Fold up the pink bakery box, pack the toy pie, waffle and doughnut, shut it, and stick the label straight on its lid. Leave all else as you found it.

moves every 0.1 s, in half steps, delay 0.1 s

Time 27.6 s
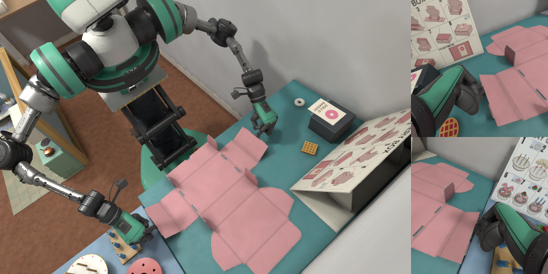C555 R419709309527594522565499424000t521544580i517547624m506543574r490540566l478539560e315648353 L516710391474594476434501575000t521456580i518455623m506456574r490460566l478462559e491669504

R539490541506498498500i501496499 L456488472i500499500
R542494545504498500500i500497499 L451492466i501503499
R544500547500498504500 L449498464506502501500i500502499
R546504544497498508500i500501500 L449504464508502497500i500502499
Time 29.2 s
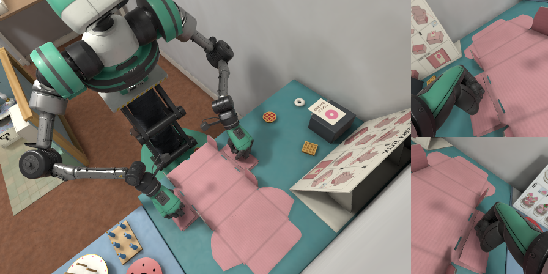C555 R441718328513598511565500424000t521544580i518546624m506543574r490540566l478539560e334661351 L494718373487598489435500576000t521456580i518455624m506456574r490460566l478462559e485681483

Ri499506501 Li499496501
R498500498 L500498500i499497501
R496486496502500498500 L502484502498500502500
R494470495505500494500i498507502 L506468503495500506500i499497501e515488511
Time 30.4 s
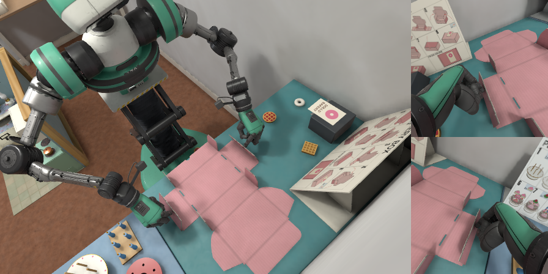C555 R430708320524595521565500424000t521544580i516554626m506543574r490540566l478539560e322652351 L504708382476595479435500576000t521456580i517452625m506456574r490460566l478462559e490675494

R472532476498500500500i501496499 L528532524i500499500
R483542485498500502500i500497499 L517540515502500498500
R494542495 L506542505i500499500
R502536502i500499500 L498536498i500501500
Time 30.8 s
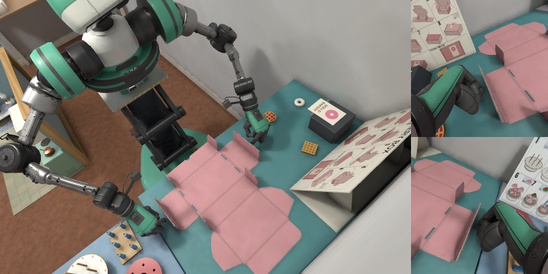C555 R425715315524595520565500424000t521544580i517548624m506543574r490540566l478539560e319652352 L509715386476595480435500576000t521456580i517452624m506456574r490460566l478462559e490673499

R504520504 L496522496i500503499
Li500501500
Li500499500
hold
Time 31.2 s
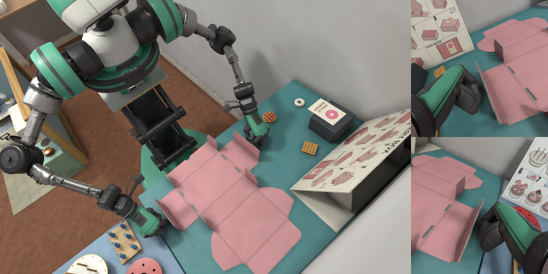C555 R426719316524595520565500424000t521544580i517547624m506543574r490540566l478539560e321654353 L509719386476595480435500576000t521456580i517453624m506456574r490460566l478462559e489675498

R500502502 L498500500
R506508505 L494506495
R513514509 L487512489i500498501
R515514511 L487510487
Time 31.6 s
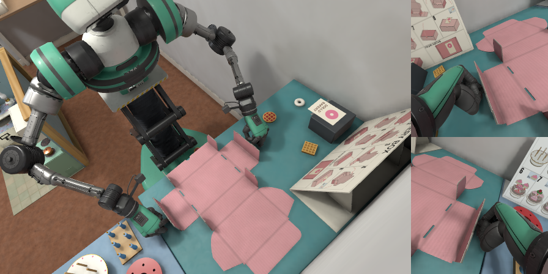C555 R427720316524595520565500424000t521544580i517547624m506543574r490540566l478539560e321655353 L508720385476595480435500576000t521456580i518454624m506456574r490460566l478462559e488675498

R511508509 L487506489
R507502507 L491502493
R505500508i500502501 Li499499500
R504492506i500502501 L496492496498502502500
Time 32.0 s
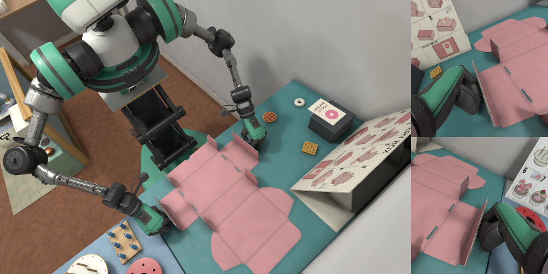C555 R428721318524595520565500424000t521544580i517547624m506543574r490540566l478539560e323656353 L506721383477595480435500576000t521456580i518453624m506456574r490460566l478462559e487677496

R504484506502498498500i500502501 L496482496
R506476505504498496500e498486494 L494474497496500504500i499498501
R509472507504500496500 L492472497496500504500
R511470509503500494500 L489472493496500504500
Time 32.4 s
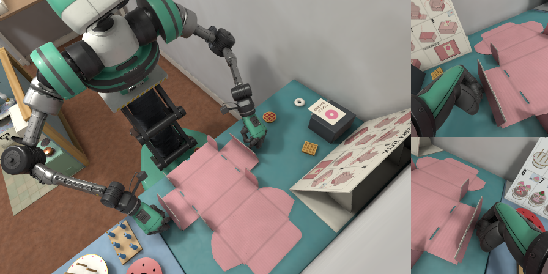C555 R429718318524595521565500424000t521544580i517549625m506543574r490540566l478539560e322655352 L506717383475594478435500576000t521456580i517452625m506456574r490460566l478462559e488676496

R513472511 L487472491496502504500
R515474513504498496500i500499500 L485474489496502504500
R513478513506498496500i500499500 L485480489496500504500i500501500
R511488511 L489488493
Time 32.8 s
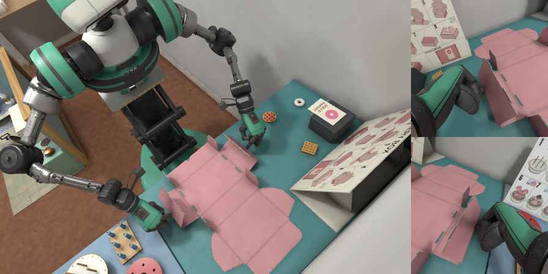C555 R430712319527593523565500424000t521544580i517549625m506543574r490540566l478539560e321653352 L504712382473593476435500576000t521456580i517451625m506456574r490460566l478462559e489675496

R507498507i500498499 L494498497
R500508502500500500500 L500510502
R496518498498500502500i500498499 L504520506502502500500
R494522497i500501500 L507524507504502498500
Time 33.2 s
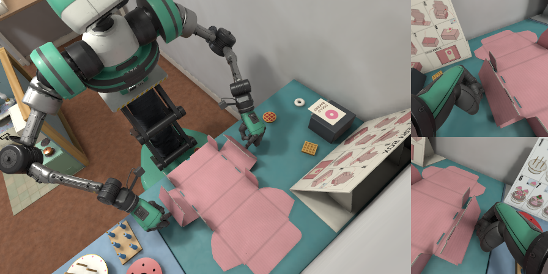C555 R430712319527593523565500424000t521544580i517548624m506543574r490540566l478539560e321653352 L504712382472593476435500576000t521456580i517452625m506456574r490460566l478462559e489675496

R492520495498498502500 L507520507504500496500
R487510491496500504500i499502501 L511510511504500496500
R485496487495500506500i499503501 L515492515505500494500
R487468491495500506500i500498500 L513450511505500494500
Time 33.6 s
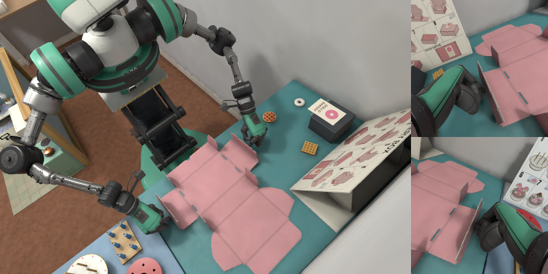C555 R428715317525595521565500424000t521544580i517550625m506543574r490540566l478539560e321653352 L506715384475594479435500576000t521456580i517452624m506456574r490460566l478462559e489675497

R494440497494500504500 L502408504505502492500
R498426498496500504500 L486396497503516488500
R502426500496498504500 L471410492499530484500
R514430497494492504500 L459438487494544480500
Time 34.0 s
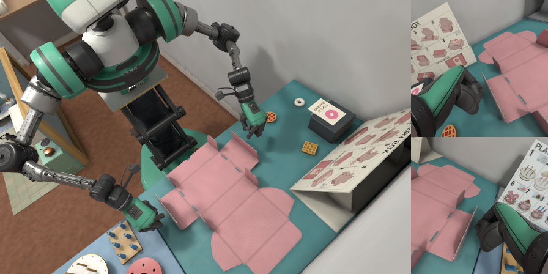C555 R427703316521596518565500424000t521544580i517548624m506543574r490540566l478539560e319649351 L506697384481597483441503581000t521456580i517452624m506456574r490460566l478462559e493671496

R528436496492484503500 L451464484490552479500
R542446493490474503500 L446480482490556479500
R551456492490466503500 L446484482490556479500
R557464491490464503500e556500477 L446484482488556479500
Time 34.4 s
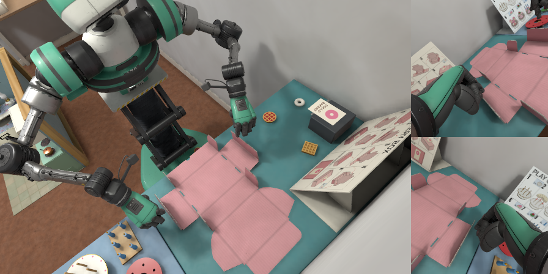C555 R433690315516598514575497434000t521544580i517548624m506543574r490540566l478539560e324648348 L495690381491598482477515596000t521456580i517452624m506456574r490460566l478462559e496667495

R553468492488466501500 L451484484488552481500
R534478497492480501500 L469490491493532489500
R512492501
hold
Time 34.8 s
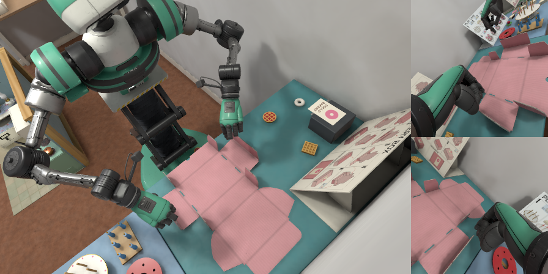C555 R442685314512599511587495450000t521544580i517548624m506543574r490540566l478539560e334648345 L488687378496598478509522597000t521456580i517452624m506456574r490460566l478462559e498666493

R498500500500500498500
hold
L500500500
Ri500501500
Rt500500508i499509503m500500504
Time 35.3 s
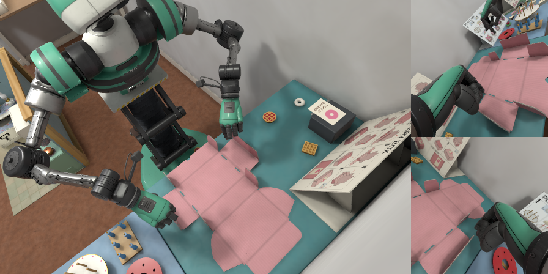C555 R442685314513598511587494451000t521544580i517548624m506543574r490540566l478539560e334648345 L487687378496597478508522597000t521456580i517452624m506456574r490460566l478462559e498666493

Rt498492529i500528505m499505522
Rt496468542i502542503m498528544
Rt495449534i504541499m499552544l501500500
Rt497454515i506531495m499555527
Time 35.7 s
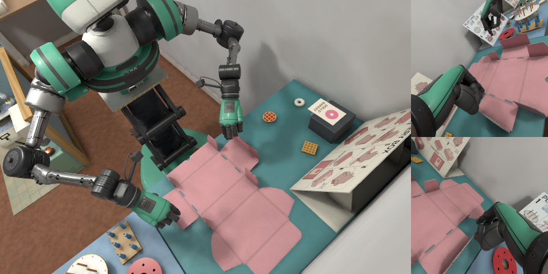C555 R442685314513598511587494450009t519536608i517574629m505548598r490540566l478539560e334648345 L487687378496598478508522597000t521456580i517452624m506456574r490460566l478462559e498666493

Rt498471500i505519495m502538507
Rm502517500
hold
hold
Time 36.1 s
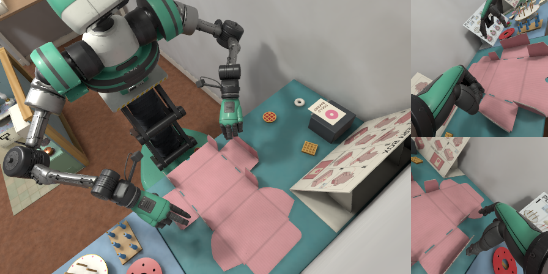C555 R442685314513598511587494450096t515490623i523601626m506604625r490540566l478539560e334648345 L487687378496598478508522597000t521456580i517452624m506456574r490460566l478462559e498666493

Ri501504499m500501500
hold
hold
R514502501490474499500t500507501i500497500m500497500
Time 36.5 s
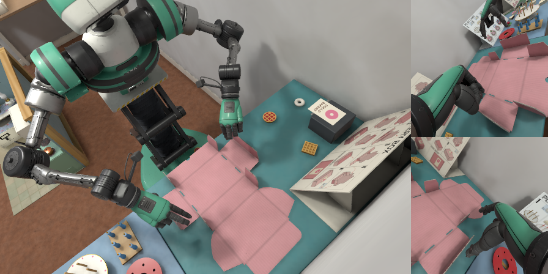C555 R442685314513598511587494450096t515488623i524605625m506606625r490540566l478539560e334648345 L487687378496597478508522597000t521456580i517452624m506456574r490460566l478462559e498666493

R528506504482446499500t500513501i500491501m500491500
R535508505478436498500t500515501i500488500m500488500
R533508505478436498500t500513500i500492499m500488500
R531508506478436498500t500513500i500492499m500488500
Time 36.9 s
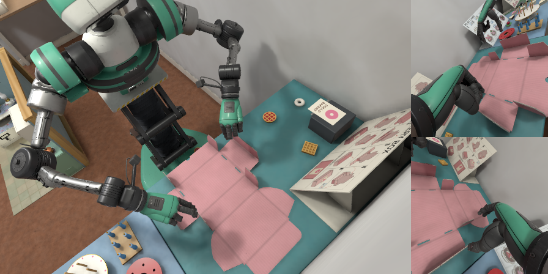C555 R448687314511599503598489486078t515502624i524593626m506596625r490540566l478539560e340649344 L487687378496598478508522597000t521456580i517452624m506456574r490460566l478462559e498666493

R531508506478436496500t500514500i500489500m500488500
R533508505478436496500t500515500i500487500m500488500
R532508503476436498500t500512500i500488500m500488500
R531508506476434498500t500509500i500488500m500488500
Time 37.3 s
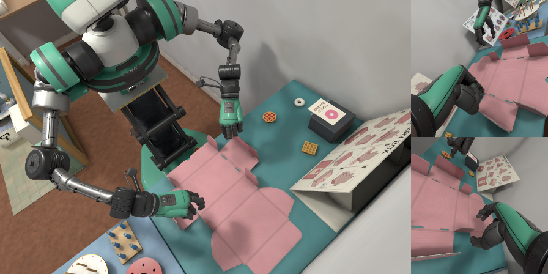C555 R455689315514599493593489535047t515519624i524580625m506581625r490540566l478539560e351651343 L487687378496598478508522597000t521456580i517452624m506456574r490460566l478462559e498666493

R529508506480440498500t500501500i500489500m500488500
R518504503488462499500t500502500i500495500m500495500
Rt500503500i500496500m500495500
R498500500498498500500t501510498i500496499m500496499r500500499l500500499
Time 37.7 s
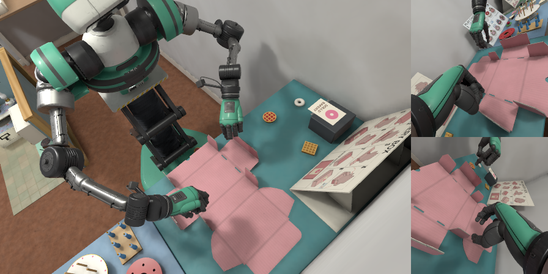C555 R460690315519597488575494566031t515523624i524569625m506570625r490540566l478539560e363650344 L488687378496598478508522597000t521456580i517452624m506456574r490460566l478462559e498666493

Rt500501500i500498500m500498500r500499500l501500500
Rt501506499i500496499m500497499r500500499
Rt501516495i499491498m500492497r500500498l501501498 Lt500500507i499491502m500500504
Rt503529489i498485495m499486494r500500497l501500497 Lt498508528i499474505m499498521
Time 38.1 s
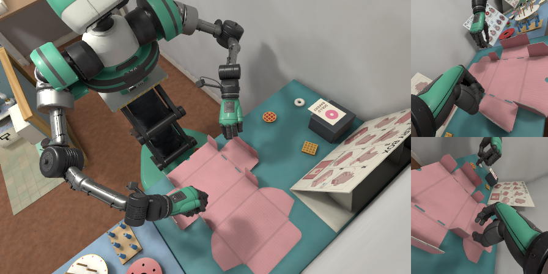C555 R460690315519597487575494566021t515530624i524565625m506566625r490540566l479539559e363650344 L487687378496597478508522597000t521456581i517452624m506456574r490460566l478462559e498666493

Rt503526489i498487496m499487495r500500497 Lt496531542i501455503m498478542
Rt502514493m500493497r500500497l500500498 Lt495553534i504452499m500445545l501499500
Rt501508496i499495498m500498499r500500497l500500498 Lt496548516i506470497m501447529
Ri499494498r500500497l500500498 Lt498528502i506482496m502461509
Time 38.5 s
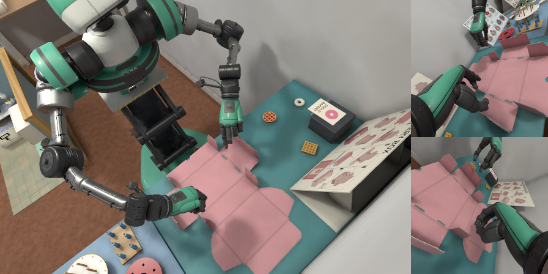C555 R460690315519597487575494566000t517550617i522557623m506554620r490540562l479539556e363650344 L487687378496598478508522597064t516493625i519406627m505422623r490460566l478461559e498666493

Rt501507496i499495498r500500497l500501498 Lt499510498m501482499
Rt501506496r500501497l500501498 Lt500504499m500491499
Ri500495498l500501498
Rt498475507i502511503m501513505r500502505l500499506
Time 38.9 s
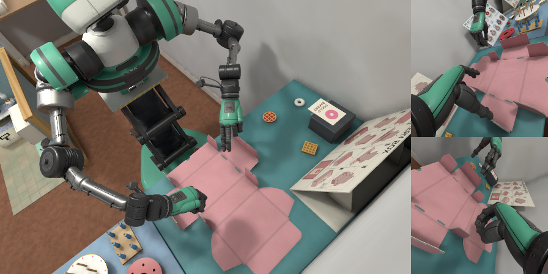C555 R460690315519597487575494566000t516550617i522557623m505555620r490540559l478540553e363650344 L487687378496597478508522597096t515512623i524395624m506394625r490460566l478461559e498666493

Rt498476507r500500508
hold
R500502500r500499503 L487502487504510496500t500495501i500505501m500505500
R502510498 L460512457509526487500
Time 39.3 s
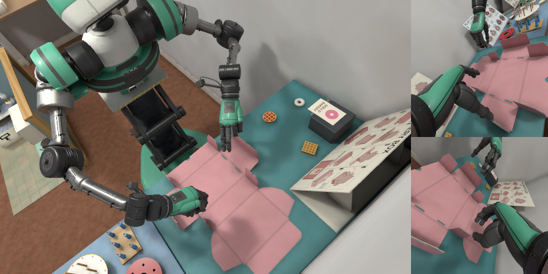C555 R460690315519597487575494566025t514527623i524568626m506567625r490541566l478539559e363650344 L487687378496598479509522597096t515513623i524395624m506394625r490460566l478461559e498666493

R504518496t501500501i500499500 L440518433512540479500t500495501i500505500m500505500
R503520494e506500501 L432520425514544477500t500494501i500501500m500501500
R502518496e502498500 L436526431514540479500t500498500i500501500m500502500
R502516498 L447540444510534481500t500499500
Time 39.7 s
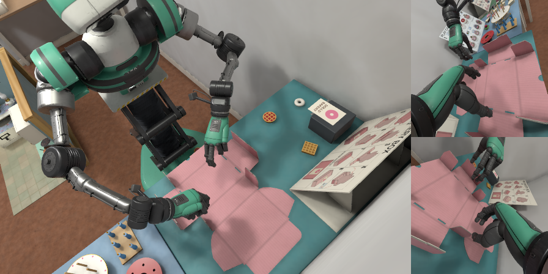C555 R460694314519597487575494566026t515526624i524567626m506567625r490540566l478539559e364650344 L475692364505599488539509592091t515505624i524400625m506399625r490460566l478461559e497668474

R504516500 L465554463507524487500
R504516498 L483562483503512494500
R502518498 L496568496
R502518498 L500570500
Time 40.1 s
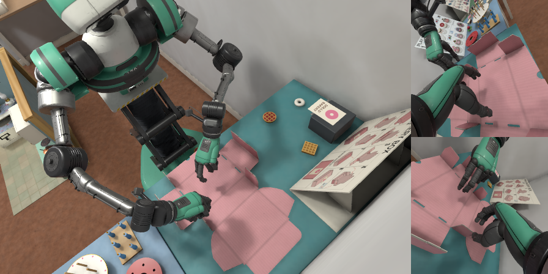C555 R461698314519597487575494566026t515526624i524567626m506567625r490540566l478539559e366651345 L469704357512599493552500585090t515506624i524401625m506400625r490460566l478461559e493670461

R502514498 L500556500
L500528502
hold
L500500502
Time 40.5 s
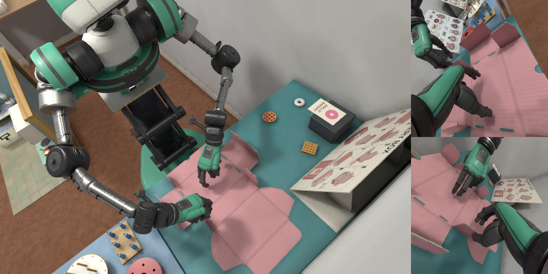C555 R461700313519597487575494566026t515526624i524567626m506567625r490540566l478539559e367652345 L469713358512599492552501585090t515506624i524401625m506400625r490460566l478461559e491673463

hold
R502512498t500505500i500494500m500495500 L500506500
R503536494 L500516500
R505550492t500505500i500494500m500495500 L500528500
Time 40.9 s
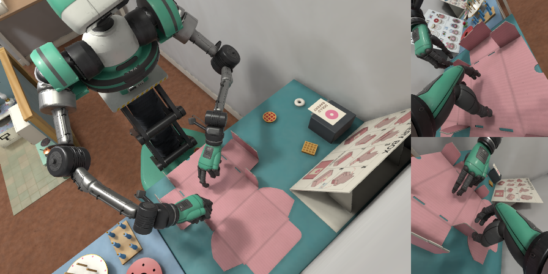C555 R461702313519597487575494566021t515529624i524564626m506565625r490540566l478539559e367652346 L469714358512599492552501585090t515506624i524401625m506400625r490460566l478461559e491673463

R505546492500500498500t500505500i500494500m500495500 L500532500
R504532496t500504500i500494500m500495500 L500530502
Rt500504500i500493500m500495500 L500522502
R500502500t500505500i499493500m500495500 L500518502
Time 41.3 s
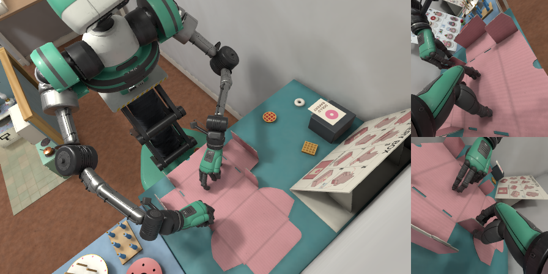C555 R462711312520597487575493566008t515534625i524557626m506559625r490540566l478539559e371655348 L469720357511599491552501585090t515506624i523401625m506400625r490460566l478461559e489675464

Rt500505500i499494499m500495500 L500520502
Rt500505500m500495500 L502522502i501499500
Rt500502499i500496499m500499500 Lt501499501
Rt500509497i499493498m500498498r500500499l501500499 Lt501498501
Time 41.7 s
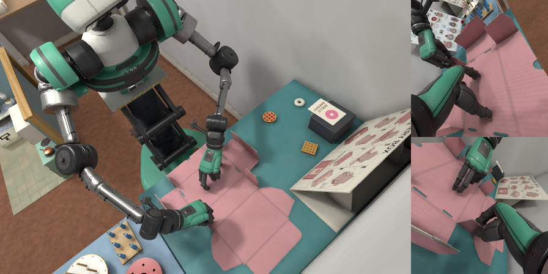C555 R462710312520597487575494566000t515537625i524553626m506553625r490540566l478539559e371655348 L469720357511599491552502585091t514507624i523402626m506400625r490460566l478461559e489675464

Rt501517493i497489496m499494496r500500497l501500497 Li501498500
Rt502523490i496486494m499491495
Rm499492496r500500497 Li502497499
Rt503522491r500500497l501500498 Lt501498501
R502502496i494486494l501501498
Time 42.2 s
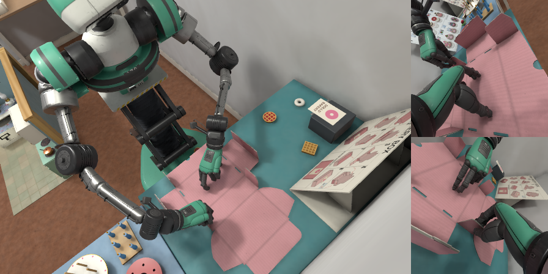C555 R462711312520597487575494566000t515539624i526551626m506552624r490540563l479539557e371655348 L469720357511599491552502585090t514507624i523402626m506400625r490460566l478461559e489675464

Rr500500497l500501498 Lt501497500i502497499
R502502496r500500497l500500498 Li502496499
Lt501497500i500501500m500502500
R504500496r499501497l500501498 Lt501491502i500504501m500505500r500500497l500500498
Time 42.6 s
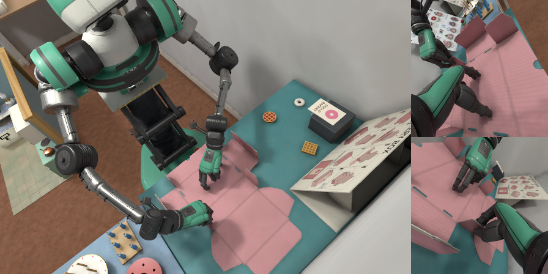C555 R462711312520597487575494566000t515539624i523552626m506552624r491540560l479540554e372655348 L469720357512599491552501585091t514507624i524401625m506400625r490460566l478461559e489675463

Lt501492502m500504500l501500497
R498494504 Lt501493501i500503501m500501500r500500497
R491486513496502498500t502522491r500501499l500501499 Lt501495501i500502501r500500497l501499498
R484482519 Lt501496501m500498500l500499498
